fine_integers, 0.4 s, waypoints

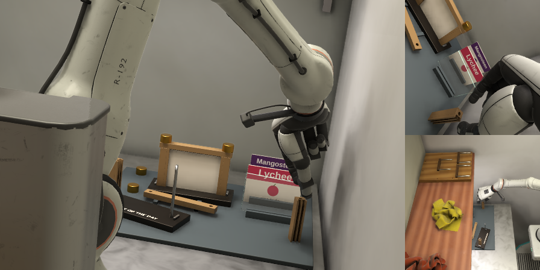R 582 -311 136, 14 -33 -93, 96 28 5, 24, tips 22 35 176, 21 99 178, 9 62 105, -14 57 93, -30 55 84. Base. Camera -702 -246 563, 96 11 -27, 14 -98 12
58220,-31121,13566,16899,22406,-2607,2359,2159,3520,17625,2134,9868,17849,893,6151,10530,-1381,5696,9347,-3024,5542,8449,0,0,0

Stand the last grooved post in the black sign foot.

58221,-30983,11017,16890,22396,-2637,2319,2164,3608,17626,2119,9583,17795,877,6176,10583,-1388,5695,9355,-2974,5510,8402,13,-7,-4
